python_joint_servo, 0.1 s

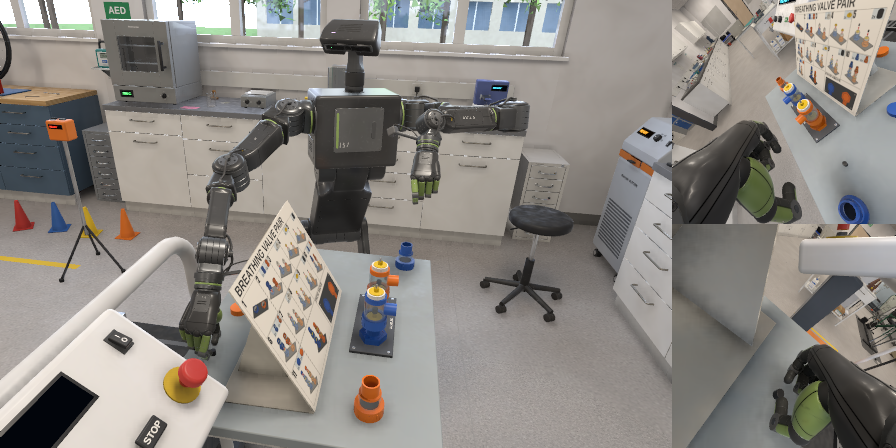R joints 66 40 -80 34 -107 36 -161, 657 -476 10, 0 1 -100, 95 -31 0, 10, tips 17 29 106, 18 65 107, 6 43 74, -10 40 66, -21 39 59. L joints 100 44 -92 128 66 -71 64, 423 81 241, 0 1 -100, -90 43 1, 27, tips 16 -18 106, 17 -76 107, 6 -44 74, -10 -40 66, -22 -39 60. Torso joints 460. Base. Camera 1459 -390 692, -88 21 -43, 22 98 3
right.servo_j([1.160, 0.697, -1.401, 0.597, -1.868, 0.628, -2.806])
right.gripper.move(0.010)
right.move_thumb(0.017, 0.029, 0.106)
right.move_index(0.018, 0.065, 0.107)
right.move_middle(0.006, 0.043, 0.074)
right.move_ring(-0.010, 0.040, 0.066)
right.move_little(-0.021, 0.039, 0.059)
left.servo_j([1.740, 0.773, -1.609, 2.231, 1.144, -1.246, 1.111])
left.gripper.move(0.027)
left.move_thumb(0.016, -0.018, 0.106)
left.move_index(0.017, -0.076, 0.107)
left.move_middle(0.006, -0.044, 0.074)
left.move_ring(-0.010, -0.040, 0.066)
left.move_little(-0.022, -0.039, 0.060)
torso.move(0.460)
base.move(0.000, 0.000, 0.000)

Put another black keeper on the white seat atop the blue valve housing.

right.servo_j([1.136, 0.665, -1.391, 0.539, -1.849, 0.597, -2.842])
right.gripper.move(0.007)
right.move_thumb(0.017, 0.032, 0.105)
right.move_index(0.018, 0.062, 0.106)
right.move_middle(0.006, 0.043, 0.071)
right.move_ring(-0.010, 0.040, 0.063)
right.move_little(-0.021, 0.039, 0.057)
left.servo_j([1.741, 0.773, -1.609, 2.232, 1.144, -1.246, 1.111])
left.move_little(-0.021, -0.039, 0.060)
